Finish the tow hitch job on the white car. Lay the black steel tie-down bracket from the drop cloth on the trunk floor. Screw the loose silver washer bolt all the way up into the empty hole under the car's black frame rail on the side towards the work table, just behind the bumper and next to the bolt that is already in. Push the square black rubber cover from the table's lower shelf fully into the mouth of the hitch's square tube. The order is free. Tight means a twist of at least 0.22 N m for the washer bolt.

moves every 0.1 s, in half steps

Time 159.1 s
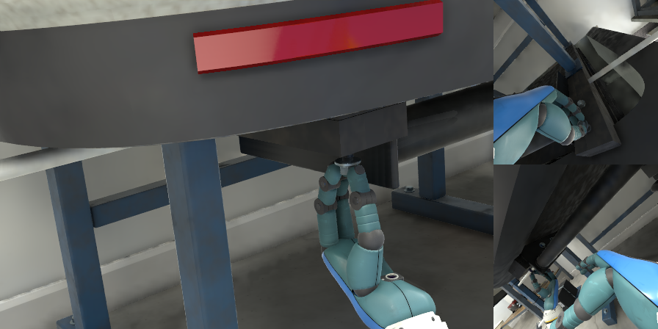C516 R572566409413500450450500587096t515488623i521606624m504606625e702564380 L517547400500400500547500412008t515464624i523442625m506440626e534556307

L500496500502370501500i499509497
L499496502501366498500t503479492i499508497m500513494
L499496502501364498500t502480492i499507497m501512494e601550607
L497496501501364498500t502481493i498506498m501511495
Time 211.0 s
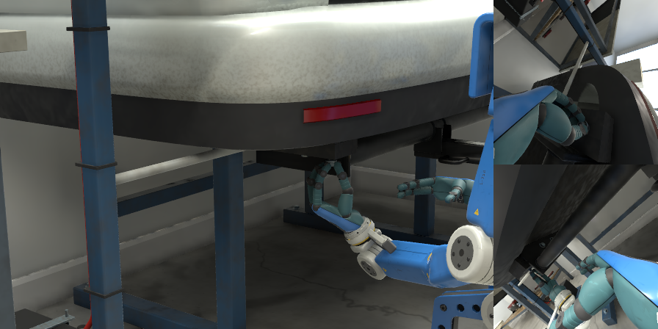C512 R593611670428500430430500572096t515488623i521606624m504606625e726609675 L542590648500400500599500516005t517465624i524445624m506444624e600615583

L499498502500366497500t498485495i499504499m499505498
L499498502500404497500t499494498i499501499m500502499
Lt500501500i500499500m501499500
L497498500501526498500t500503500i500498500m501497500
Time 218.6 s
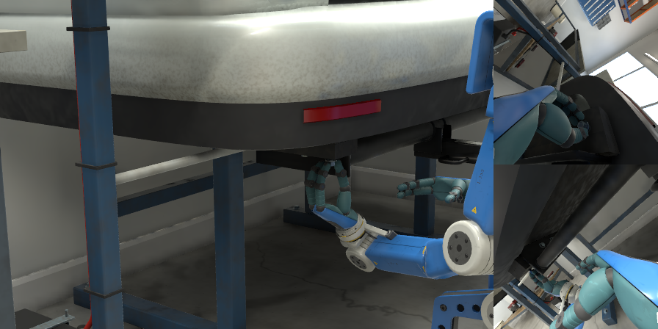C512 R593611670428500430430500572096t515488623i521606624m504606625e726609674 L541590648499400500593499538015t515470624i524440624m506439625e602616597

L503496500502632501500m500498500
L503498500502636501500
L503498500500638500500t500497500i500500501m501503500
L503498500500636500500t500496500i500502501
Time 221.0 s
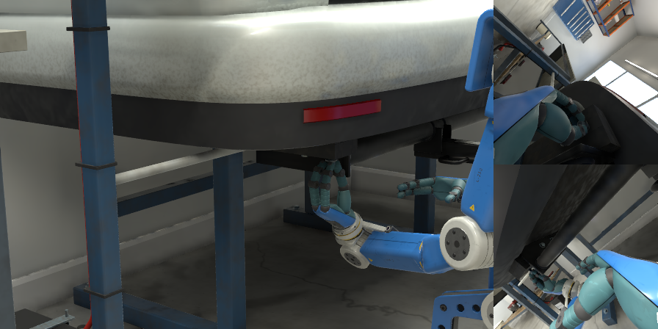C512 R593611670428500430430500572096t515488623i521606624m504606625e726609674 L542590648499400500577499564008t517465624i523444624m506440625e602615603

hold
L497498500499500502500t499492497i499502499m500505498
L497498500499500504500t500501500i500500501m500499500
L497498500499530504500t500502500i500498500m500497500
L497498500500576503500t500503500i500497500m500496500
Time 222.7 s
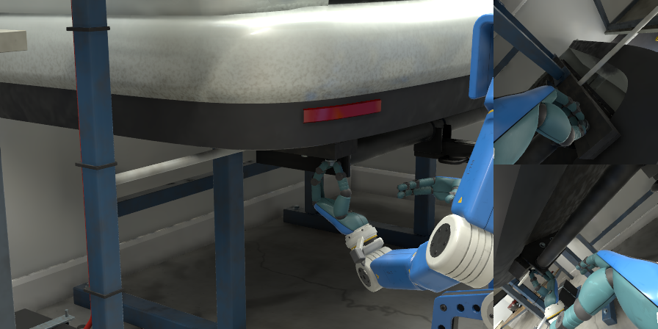C512 R593611670428500430430500572096t515488623i521606624m504606625e726609674 L542590648502400500584501445006t515464623i524442624m506444622e587606565

L496496499501362498500t504478492i498511497m499507498
L496496499501360498500
L496496499501360498500
L497496498501362498500t503480492i498509496m500504498
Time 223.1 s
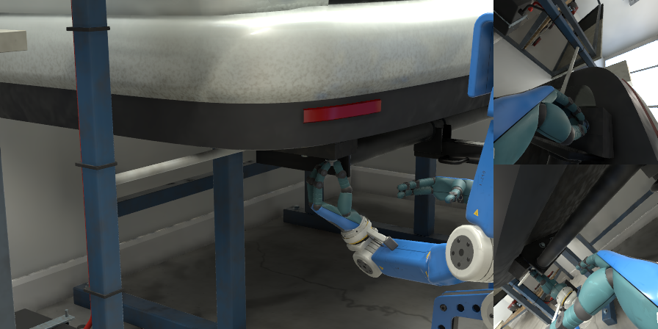C512 R593611670428500430430500572096t515488623i521606624m504606625e726609674 L542590648502400501596502529005t515464624i524443625m506447623e601616588

L498496499504390498500t501490496i499504498m500501499
L500496500504432498500t499500500i500499500m500499500
L500498497501502498500t500502500i500498500m500497500
L500498497500568500500t500503500i500496500m500495500
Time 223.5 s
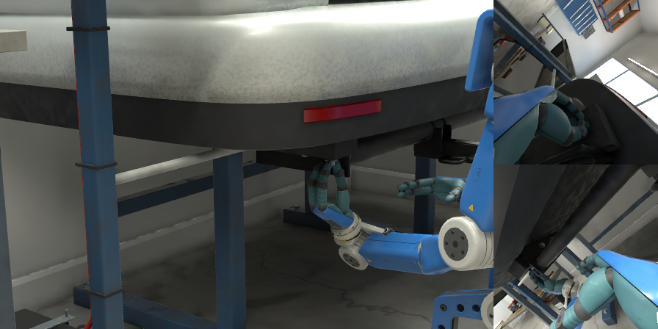C512 R593611670428500430430500572096t515488623i521606624m504606625e726609674 L541590648501400500583501555010t515467624i523441624m506444623e601615603

L502498497500614500500i500497500e496502375
L503498500498630499500i500499500
L503498500498634499500
L503498500498636499500i500498501m501496503
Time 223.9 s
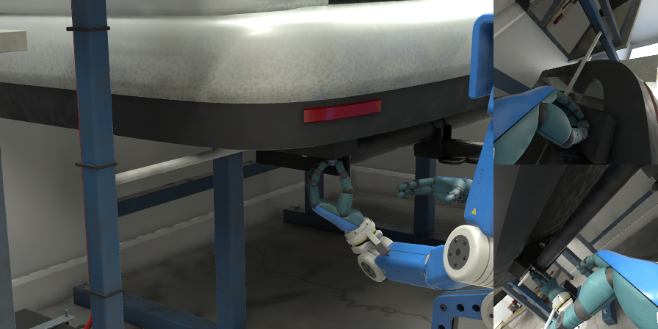C512 R593611670428500430430500572096t515488623i521606624m504606625e726609674 L542590648501400499597501476014t515469624i523439624m506441623e598614579

L501498498498636499500t500496501i500502501m501500503
L502498497497634500500t500497501
L500498497497604500500t501500500i501500500m500499500
L498498499499560502500t501494498i500502499m500502499
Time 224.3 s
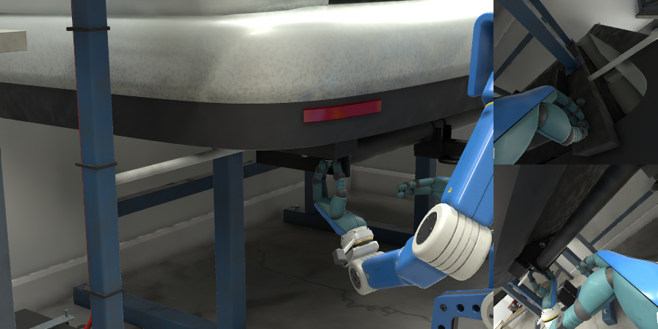C512 R593611670428500430430500572096t515488623i521606624m504606625e726609674 L542590648500400500553500415014t515468624i524439625m507439625e581601561

L500498500500492500500t502488496i499504498m499505497
L502496501502428501500t502481493i498508497m499509496
L502496501502384501500t503478491i498508497m499509496
L499498502500368500500t501478491i499509497m500509496
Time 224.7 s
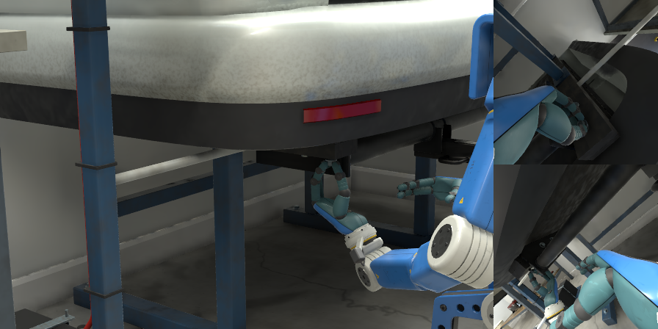C512 R593611670428500430430500572096t515488623i521606624m504606625e726609674 L542590648501400500584501446007t517464623i523442624m506443624e588606565

L499498502501364498500
L499498502501360498500
L496498502501362498500t499478491
L497498500501362498500t499479492i499507498m499507497e513506647
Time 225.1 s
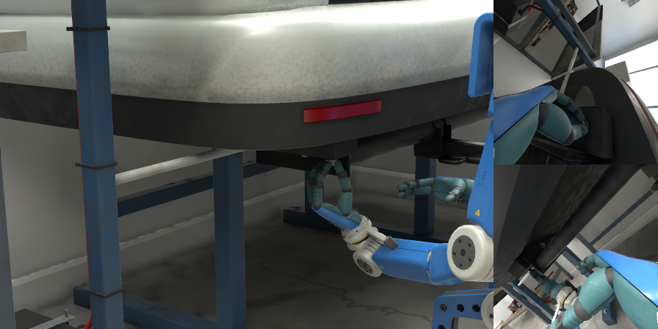C512 R593611670428500430430500572096t515488623i521606624m504606625e726609674 L542590648502400500595502530006t517465624i524444624m506444624e602616589

L499498502502392497500t499490497i499503499m500503499
L499498502502434497500t500500499i500499500m500499500
L497498500501502498500t500502500i500497500m500497500
L498496499500568500500t499502500m500497500
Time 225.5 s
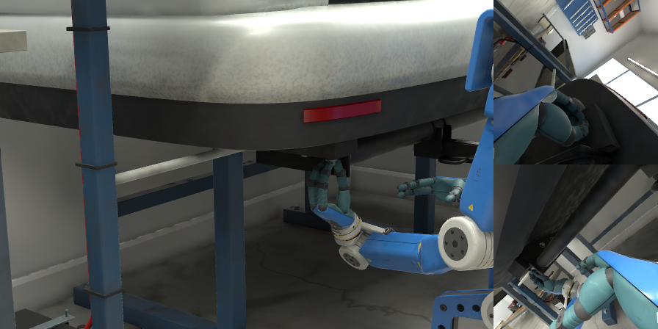C512 R593611670428500430430500572096t515488623i521606624m504606625e726609674 L541590648501400500583501556011t518467624i524441624m506442624e601615602

L501498498498614499500t499501500
L503498500498630499500i500499500
L503498500498634499500i500500499
L503498500500634500500t499500500i500498501m500499501
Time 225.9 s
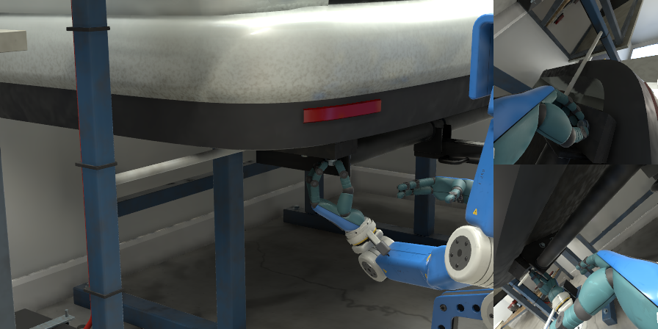C512 R593611670428500430430500572096t515488623i521606624m504606625e726609674 L542590648501400500597501475013t517469624i524441624m506440624e598614579

L501498498499634502500t498498500
L501498498499632502500t499489497i499502500m500503499
L500498497497604500500t501480493i499508497m499508496
L498498499498560499500t502476491i498510496m499510495
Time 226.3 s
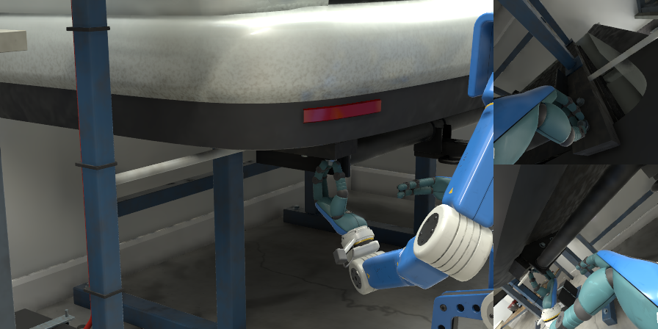C512 R593611670428500430430500572096t515488623i521606624m504606625e726609674 L542590648500400500553500415006t514464623i523441624m506445622e581601561

L497498500500494500500
L496498502502430501500t505479492i498509497m500505499
L498498503502384501500
L496498502500366500500
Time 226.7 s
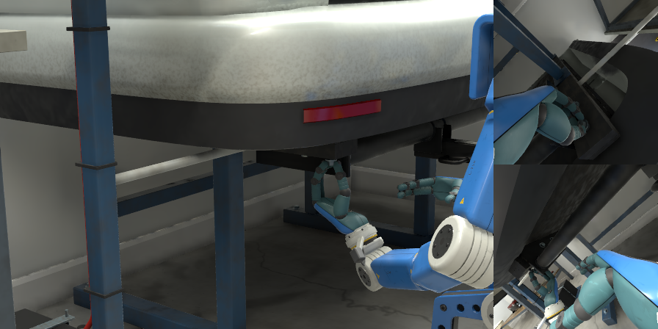C512 R593611670428500430430500572096t515488623i521606624m504606625e726609674 L542590648501400500584501446005t514464623i523441624m506446623e588606565

L497496500500362500500t504478491i499510497m500504498e586562619
L496498499501362498500t504479491
L496498499501360498500t504480492i499509497m500503498e523520640
L496498499502362497500t503482493m500502499
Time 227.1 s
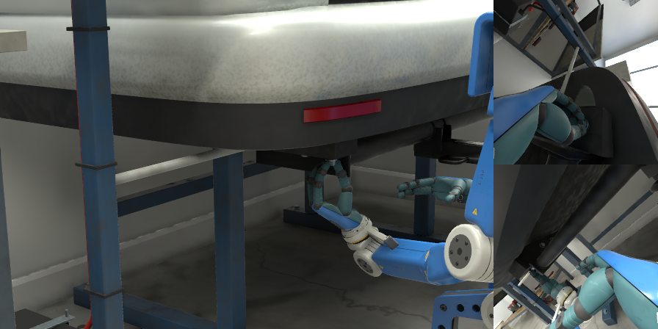C512 R593611670428499430430500572096t515488623i521606624m504606625e726609674 L542590648502400501596502530005t515464623i524441625m506446622e600615588

L498498499502392497500t503483493i498508497
L498498499502438497500t503484494i498507498m500501500
Lt503485495
hold
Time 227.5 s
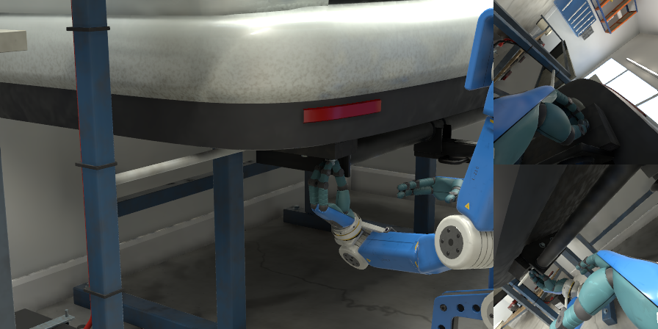C512 R593611670428500430430500572096t515488623i521606624m504606625e726609674 L542590649501400501579501562006t515464623i523441625m506446622e599615602

Lt502486495m500500499
Lt502487496i499506498m500499500
Lt502488496
Lt502486495i499507497
Lm500501500
Lt502483494i499509497m500503499
L500498497t501489497i499506499m500502500
L501498496503492500500t500498500i500501500m500499500
L501498496503508500500t500502500i500498500m500497500
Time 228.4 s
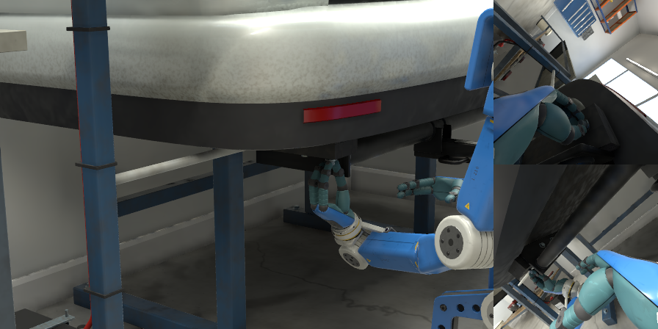C512 R593611670428500430430500572096t515488623i521606624m504606625e726609674 L542590648501400500578501562007t515465624i523441625m506446623e599615602

L501496496503552500500t500503500i500496500m500496500
L502496497500600500500e498504389
L502498497500628500500i500499500
L503500500500634500500t501499499i500501500
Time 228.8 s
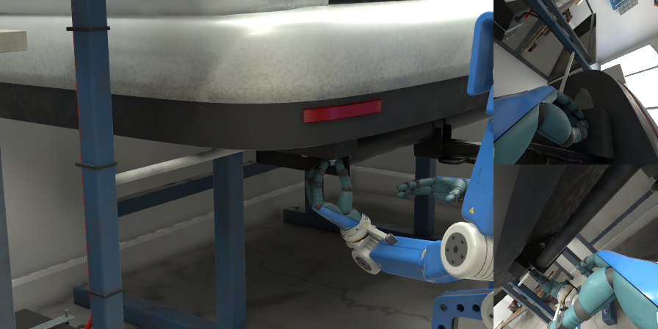C512 R593611670428500430430500572096t515488623i521606624m504606625e726609674 L542590648501400499599501516014t514469624i523437625m506442623e598615586

L503500500500634500500
L503498500499634502500t501498500m500497502
L502498497499634502500t501489498i500504499m500501501
L500496497499618502500t500500501i501501500m501499502
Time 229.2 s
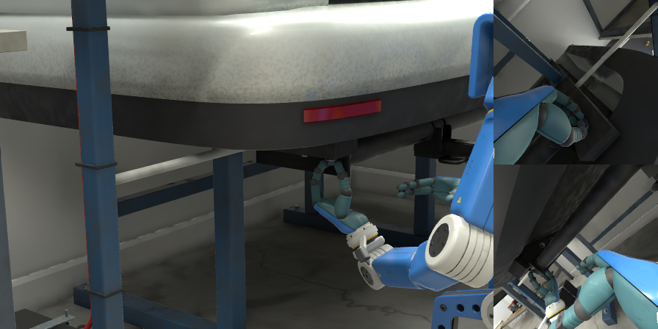C512 R593611670428500430430500572096t515488623i521606624m504606625e726609674 L542590648500400499575501434011t515466624i523439625m506440624e584604564

L500498497499574502500t501497499i500502500m500501500
L498496499500514500500t503488495i499506498m500505497
L500496500500446500500t503480493i498509497m499508496
L500496503500396500500t501486495i499505498m500506497
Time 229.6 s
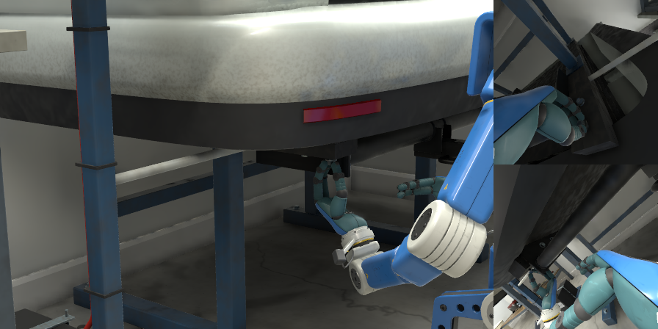C512 R593611670428500430430500572096t515488623i521606624m504606625e726609674 L542590647500400499561500421007t516464623i523442625m506442624e580601561

L499496502500370500500i499506498m500506498e595576583
L499496502500366500500t501484494i499508497m500507497
L497496500501364498500t501481492m499508496
L497498500501364498500t501478491i498509497m499509496
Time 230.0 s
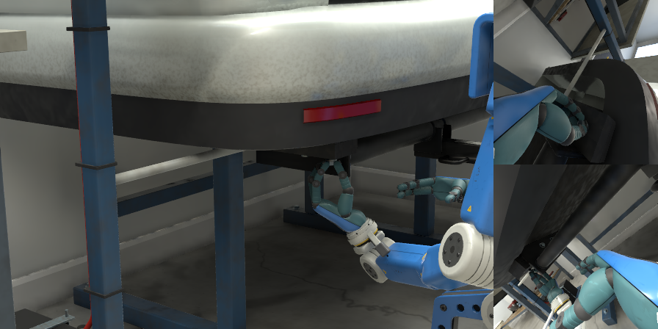C512 R593611670428500430430500572096t515488623i521606624m504606625e726609674 L542590648501400500600501492007t516464623i523442624m506443624e596613579

L497498500501362498500
L497498500501382498500t501487495i499504498m500505498
L498498499501422498500t500498500i501500500m501500500
L498498499501482498500t500502500i501498500m500498500
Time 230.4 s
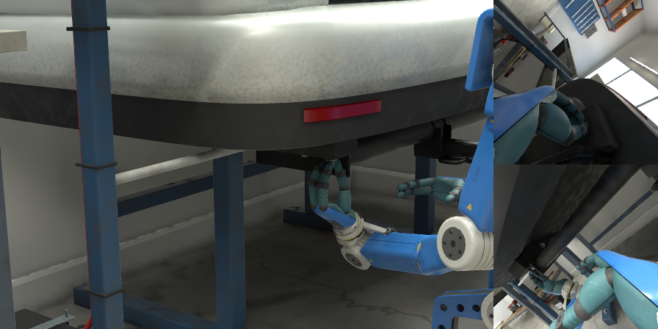C512 R593611670428500430430500572096t515488623i521606624m504606625e726609674 L542590648500400500578500562007t517465624i523442624m506443624e600615602

L498498499500552500500t499502500i500497500m500497500
L500496497502604501500e494504388
L501496498502628501500i500499500
L503498500500634500500
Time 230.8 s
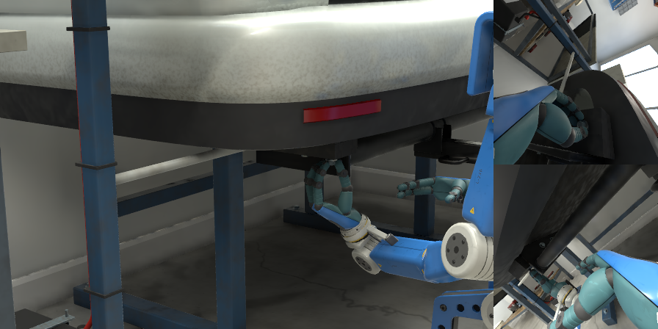C512 R593611670428500430430500572096t515488623i521606624m504606625e726609674 L542590648500400499599500517013t516468624i523440624m506440624e599615586

L503498500499636502500
L502498497499636502500t500501500i500501501m501501501
L501498498499636502500
L501496498499616502500t500500501i500498501m501498501
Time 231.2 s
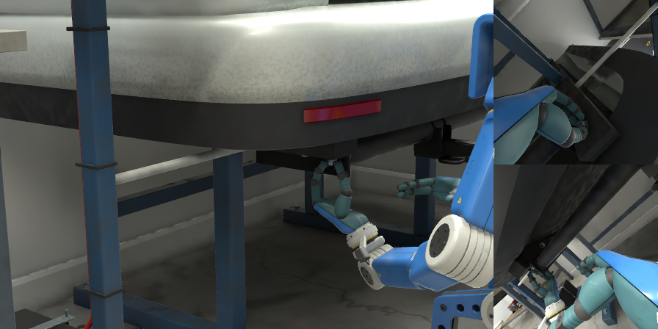C512 R593611670428500430430500572096t515488623i521606624m504606625e726609674 L542590648500400499575501434013t515468624i524440625m506441625e585605564

L501496498499574502500t500492498i500501499m500502499
L500496500500516500500t501482495i499507498m499507497
L500496500500446500500t502475490i498512496m499511495
L499498502500396500500t503478491
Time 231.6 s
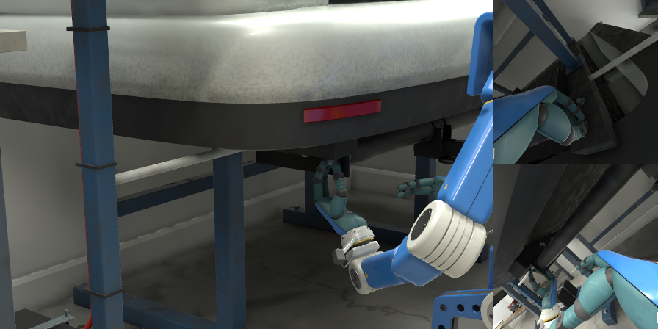C512 R593611670428500430430500572096t515488623i521606624m504606625e726609674 L542590648500400499561501420006t515463623i524441625m506444624e580601561

L499498502500370500500t503478491i498511496e597576585
L499498502501362498500t502478491
L497498500501360498500t500479491m500507497
L496498499500362497500t499480492m500506498
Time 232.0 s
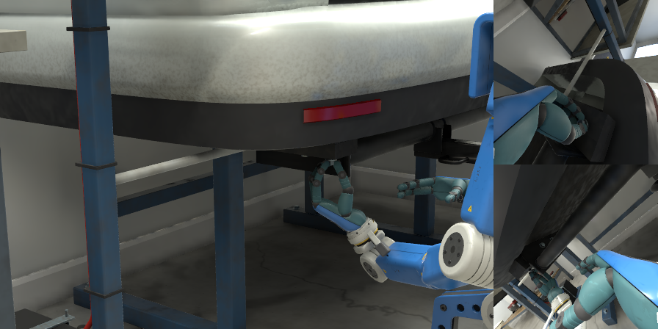C512 R593611670428499430430500572096t515488623i521606624m504606625e726609674 L542590648501400499600501493005t518463623i524441625m506445623e597613580

L497498498500364497500t498482493i498510496m500505498
L497498498502380497500t499489496i499506498m500503499
L498498499502422497500t500498500i500501500m500500499
L500498497501480498500t500501500i500498500m500498500
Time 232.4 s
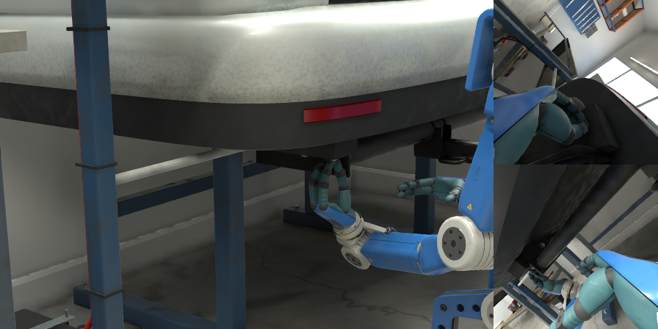C512 R593611670428500430430500572096t515488623i521606624m504606625e726609674 L542590648500400500579500562006t518464624i524442625m505445623e600615602

L500498497500550500500t500503500i500496500m500496500e499506444
L500498497502602501500
L501498498500628500500
L501498498500636500500t500499499m500499500
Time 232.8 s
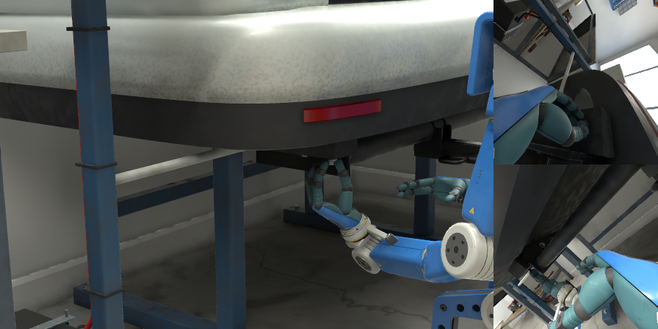C512 R593611670428500430430500572096t515488623i521606624m504606625e726609674 L542589648501400499599501517013t518468624i524438625m505442623e599615587

L502498497500636500500
L502498497500636500500t497501501i500503501m501500502
L503498500499634502500t497503501
L501498498499618502500t498501501i500501500m501498501
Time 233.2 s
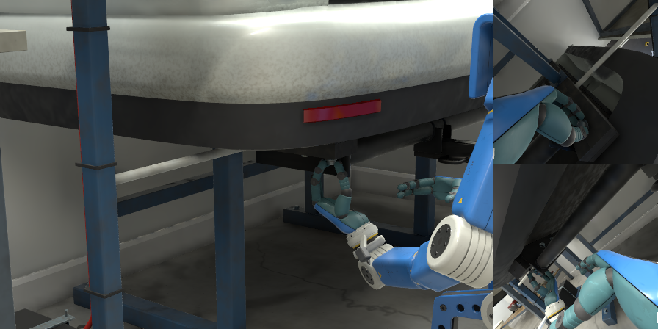C512 R593611670428500430430500572096t515488623i521606624m504606625e726609674 L542590648500400499576501435013t516469624i524439626m506441625e585605564

L500496500499576502500t500488497i499506498m500504498
L500496500500516500500t502478493i498510496m499509496
L502496501500446500500t502475490i498512495m499511495
L502498501500396500500i498510496e579566551
